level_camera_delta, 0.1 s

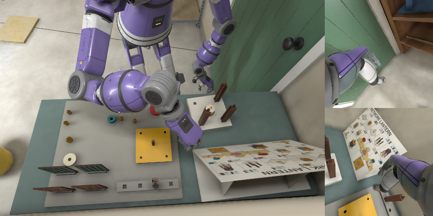R 89 565 188, -1 100 0, 74 0 -67, 19, tips 15 23 124, 15 71 125, 7 43 74, -10 40 66. L 321 1101 722, -8 100 2, -97 -8 24, 40, tips 15 -19 124, 21 -74 125, 4 -74 125, -12 -75 122. Base. Camera 1572, 2 89 46, 100 -2 0

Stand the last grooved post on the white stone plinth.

R481500475500519500499t500499500i500500500m500500500r500500500 L500500500500500500501t500500500m500500500r500500500 B500500500
